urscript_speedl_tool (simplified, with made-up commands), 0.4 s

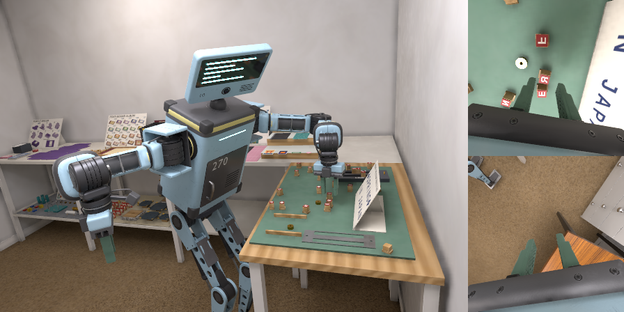R -355 421 693, 1 100 0, 34 0 -94, 36. L 326 556 1206, 0 100 -1, 85 0 -53, 36. Base. Camera 633, -3 29 96, 99 11 0

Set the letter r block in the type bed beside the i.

right: speedl(in_tool([0.000, 0.000, 0.000, 0.00, 0.00, 0.00]), a=5)
right: rq_move(172)
left: speedl(in_tool([-0.001, -0.006, 0.091, 0.00, 0.00, 0.00]), a=5)
left: rq_move(172)
set_base([0.000, 0.000, 0.000])
